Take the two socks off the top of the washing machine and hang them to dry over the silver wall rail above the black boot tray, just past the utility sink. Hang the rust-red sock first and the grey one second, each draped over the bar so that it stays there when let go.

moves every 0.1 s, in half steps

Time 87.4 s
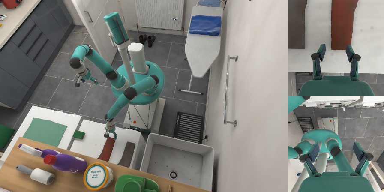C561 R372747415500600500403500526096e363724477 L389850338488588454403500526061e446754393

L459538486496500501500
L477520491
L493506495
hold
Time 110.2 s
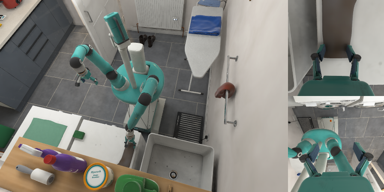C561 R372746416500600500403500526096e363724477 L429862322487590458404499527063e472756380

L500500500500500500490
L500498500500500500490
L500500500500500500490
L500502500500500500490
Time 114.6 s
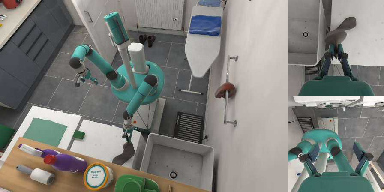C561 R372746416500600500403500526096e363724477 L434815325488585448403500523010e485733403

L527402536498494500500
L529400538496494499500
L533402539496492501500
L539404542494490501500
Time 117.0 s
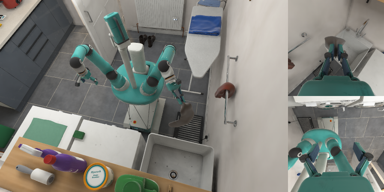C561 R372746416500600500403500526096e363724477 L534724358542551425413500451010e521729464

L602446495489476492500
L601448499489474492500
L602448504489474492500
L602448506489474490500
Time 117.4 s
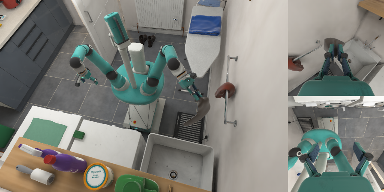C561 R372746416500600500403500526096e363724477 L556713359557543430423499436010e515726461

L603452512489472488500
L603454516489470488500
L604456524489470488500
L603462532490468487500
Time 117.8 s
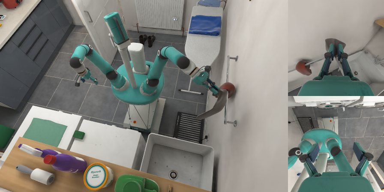C561 R372746416500600500403500526096e363724477 L578703363574533441438500422010e511724453

L601466542490466487500
L601470548492464485500
L598474549492466485500
L594476549492468485500
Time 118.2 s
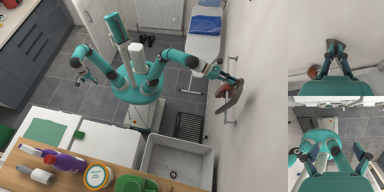C561 R372746416500600500403500526096e363724477 L599697374589521459459500409009e510723446

L589480544492470483500
L584488533494476483500
L576500520496484485500
L565516511497492490500
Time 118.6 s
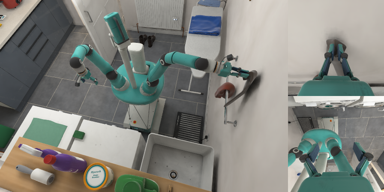C561 R372746416500600500403500526096e363724477 L615696380595511472472500404009e514725439

L548544504500496500500
L528572502503498510500
L510588499504500517500
L502594500505500521500
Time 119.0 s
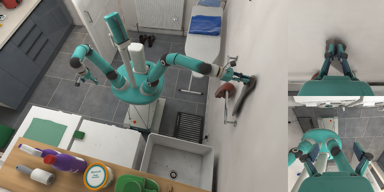C561 R372746416500600500403500526096e363724477 L622710381595516473473500404009e514725439

L498598502507498525500
L498598502507498525500
L498598500507500525500
L496598501507500525500
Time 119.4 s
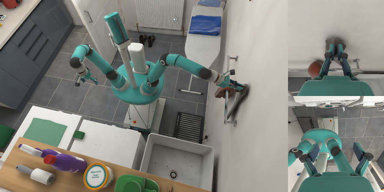C561 R372746416500600500403500526096e363724477 L621735381590536475473500404009e513725440

L490596503507500525500
L481592506508500527500
L458580513508500529500
L433564519510500530500
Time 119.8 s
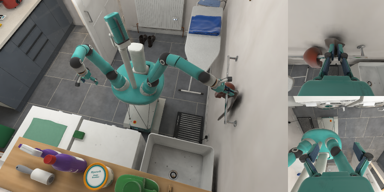C561 R372746416500600500403500526096e363724477 L614754383580555477473500404009e513724441

L414544523508500529500
L408536524508500529500
L420552522508498527500
L442574514507498525500
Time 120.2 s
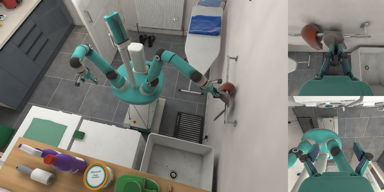C561 R372746416500600500403500526096e363724477 L596766387568571481473500404009e506722448

L471590506507500523500
L492596503506500519500
L508596499504500517500
L519588496504500515500
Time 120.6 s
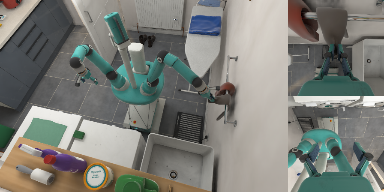C561 R372746416500600500403500526096e363724477 L595787388557581484473500404009e509723445

L527580494504500513500
L531570492503500510500
L529554492503500508500
L523536493501500506500
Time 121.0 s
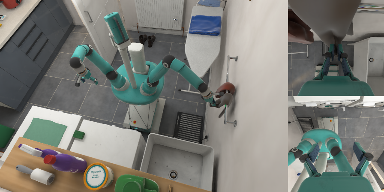C561 R372746416500600500403500526096e363724477 L602801386550585486473500404009e518727437

L512516498
hold
hold
hold
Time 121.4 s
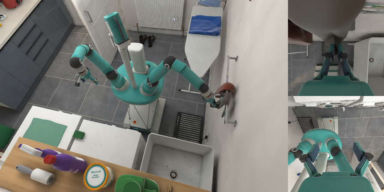C561 R372746416500600500403500526096e363724477 L603802386550585485473500404009e520728435

hold
hold
hold
hold
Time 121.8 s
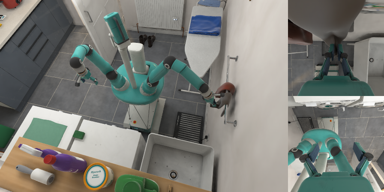C561 R372746416500600500403500526096e363724477 L603802386550585485473500404009e520728435

L500498500502500500540
L496498501502500500540
L480492501502502502540
L460486501501504506540
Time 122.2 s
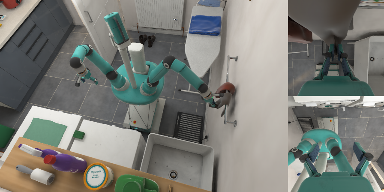C561 R372746416500600500403500526096e363724477 L599802386549586486471501404009e519728436

L438478498503508508540
L422474492505512511540
L416470483504514513540
L413470474504518513540
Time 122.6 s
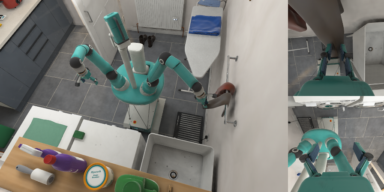C561 R372746416500600500403500526096e363724477 L582796383541590484463501407032e512724442

L419474471504520513540
L431478471505518511540
L449482475503514508540
L464488483501510506530
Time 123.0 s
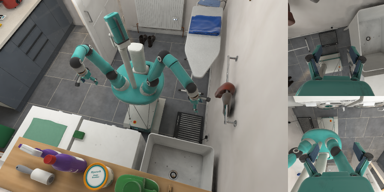C561 R372746416500600500403500526096e363724477 L569792377533593482452501412087e510723445

L481492491
hold
hold
hold
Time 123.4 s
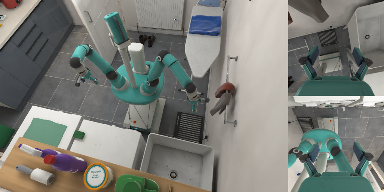C561 R372746416500600500403500526096e363724477 L567791376532593482451500413096e510723446

hold
hold
hold
hold
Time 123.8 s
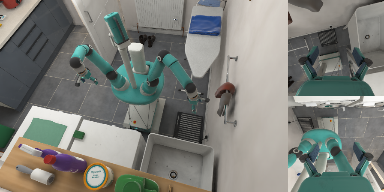C561 R372746416500600500403500526096e363724477 L567791376532593482451500413096e510723446

hold
hold
hold
hold
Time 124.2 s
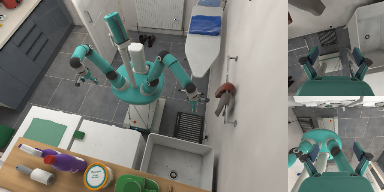C561 R372746416500600500403500526096e363724477 L567791376532593482451500413096e510723446

hold
hold
hold
hold
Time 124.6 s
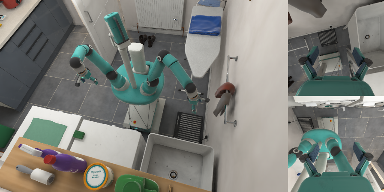C561 R372746416500600500403500526096e363724477 L567791376532593482451500413096e510723446

hold
hold
hold
hold
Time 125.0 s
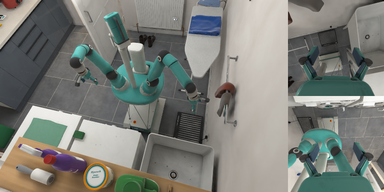C561 R372746416500600500403500526096e363724477 L567791376532593482451500413096e510723446

hold
hold
hold
hold
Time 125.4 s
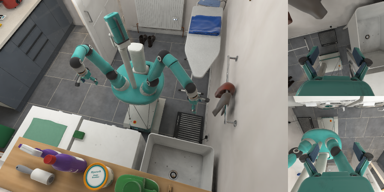C561 R372746416500600500403500526096e363724477 L567791376532593482451500413096e510723446

hold
hold
hold
hold
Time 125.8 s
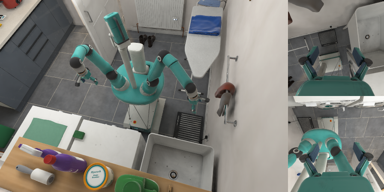C561 R372746416500600500403500526096e363724477 L567791376532593482451500413096e510723446

hold
hold
hold
hold
